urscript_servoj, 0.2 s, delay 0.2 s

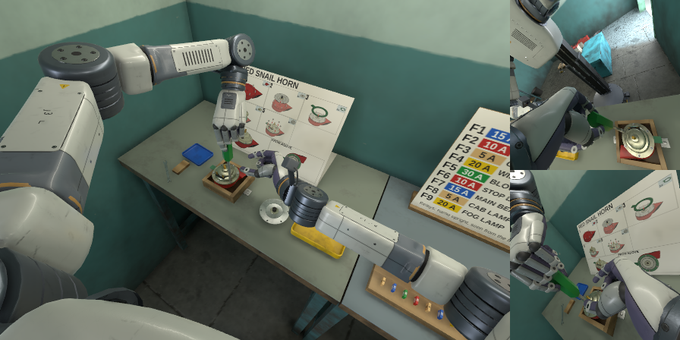R joints 54 9 -84 87 -9 -27 146, 536 236 165, -1 95 -31, 100 1 0, 23, tips 15 21 124, 15 73 125, 6 44 74, -10 40 66, -22 39 59. L joints 95 40 -104 66 123 -110 -137, 532 299 217, -1 0 -100, 96 27 -1, 11, tips 15 -28 124, 15 -64 125, 7 -45 63, -10 -43 56, -22 -42 51. Torso joints 776. Base. Head 24 48. Camera 122 32 646, 61 27 -74, 41 -91 0
servoj([0.9373, 0.1652, -1.4730, 1.5233, -0.1511, -0.4748, 2.5415]) # right
rq_move(194) # right
set_thumb([0.015, 0.021, 0.124]) # right
set_index([0.015, 0.073, 0.125]) # right
set_middle([0.006, 0.044, 0.074]) # right
set_ring([-0.010, 0.040, 0.066]) # right
set_little([-0.022, 0.039, 0.059]) # right
servoj([1.6521, 0.6955, -1.8097, 1.1465, 2.1391, -1.9284, -2.3866]) # left
rq_move(225) # left
set_thumb([0.015, -0.028, 0.124]) # left
set_index([0.015, -0.064, 0.125]) # left
set_middle([0.007, -0.045, 0.063]) # left
set_ring([-0.010, -0.043, 0.056]) # left
set_little([-0.022, -0.042, 0.051]) # left
set_torso([0.776])
set_base([0.000, 0.000, 0.0000])
set_head([0.4197, 0.8375])

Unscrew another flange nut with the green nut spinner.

set_thumb([0.015, 0.020, 0.124]) # right
set_index([0.015, 0.074, 0.125]) # right
set_middle([0.006, 0.044, 0.073]) # right
set_little([-0.022, 0.039, 0.060]) # right
servoj([1.6415, 0.6927, -1.8090, 1.1387, 2.1326, -1.9228, -2.3941]) # left
rq_move(255) # left
set_thumb([0.015, -0.040, 0.121]) # left
set_index([0.017, -0.053, 0.122]) # left
set_little([-0.021, -0.041, 0.052]) # left
set_base([0.000, 0.000, -0.0004])
set_head([0.4180, 0.8374])
